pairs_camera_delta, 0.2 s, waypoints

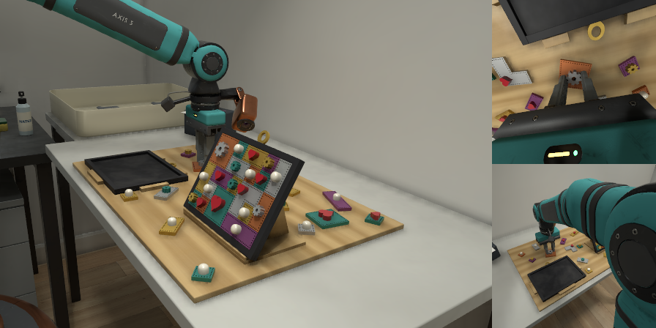R -96 -11 1036, -3 95 32, -53 -29 80, 26. Camera 354, 3 -95 -32

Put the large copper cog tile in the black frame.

position x=+1 y=-14 z=-5 rotation rx=+0.0 ry=-0.3 rz=+0.0 grip=-26
